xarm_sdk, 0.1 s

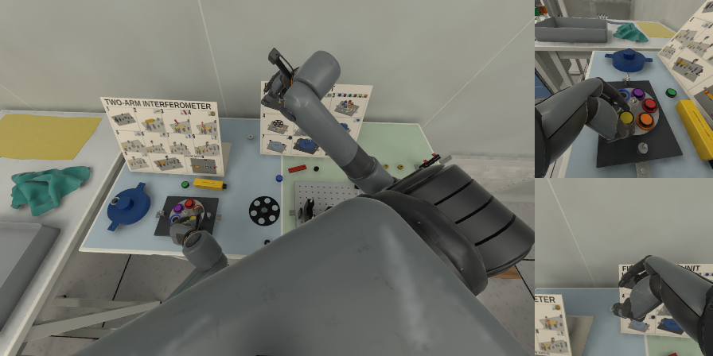R 546 -267 320, 45 46 -77, 71 -71 -1, 19, tips 17 22 123, 26 71 125, 6 44 75, -13 40 66. L 397 118 45, 54 -29 -79, -35 -93 11, 14, tips 17 -24 124, 25 -64 125, 6 -44 66, -13 -42 59. Base. Head -28 60. Camera 109 -31 673, 44 -23 -87, -47 -88 0
right.set_servo_cartesian([545.7, -266.6, 319.7, -179.2, -39.8, 44.6])
right.set_gripper_position(168)
right.move_thumb(16.8, 21.9, 123.4)
right.move_index(25.7, 71.0, 125.1)
right.move_middle(5.6, 43.7, 74.6)
right.move_ring(-13.1, 40.3, 66.2)
left.set_servo_cartesian([397.5, 118.1, 45.1, 172.1, -37.2, -15.6])
left.set_gripper_position(122)
left.move_thumb(17.1, -24.0, 123.7)
left.move_index(25.1, -64.5, 124.9)
left.move_middle(5.6, -44.0, 66.0)
left.move_ring(-13.4, -41.6, 58.7)
base.move(0.0, 0.0, 0.0)
head.move(-28.3, 60.3)

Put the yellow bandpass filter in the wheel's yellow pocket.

right.set_servo_cartesian([545.6, -266.4, 319.8, -179.2, -39.8, 44.6])
right.set_gripper_position(171)
right.move_thumb(16.8, 22.3, 123.4)
right.move_index(25.4, 71.1, 125.0)
right.move_middle(5.6, 43.7, 74.7)
right.move_ring(-13.3, 39.8, 66.0)
left.set_servo_cartesian([397.1, 119.0, 35.5, 172.0, -37.3, -15.5])
left.set_gripper_position(2)
left.move_thumb(18.5, -30.9, 122.5)
left.move_index(24.0, -57.6, 123.1)
left.move_middle(5.6, -44.5, 65.6)
left.move_ring(-13.5, -41.5, 58.9)
